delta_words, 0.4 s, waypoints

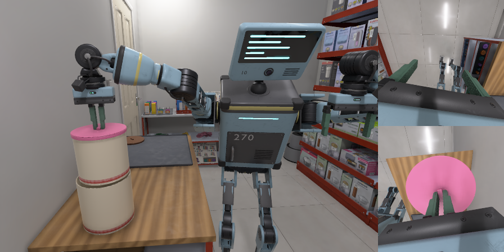R -291 166 638, 0 100 1, -98 0 -21, 11. L 491 193 619, 0 100 0, -99 0 14, 110. Base. Camera 516, 0 26 97, 100 1 0

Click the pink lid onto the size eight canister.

R left 5 down 117 away 5 tipleft 1 close 11 L right 1 B500500500
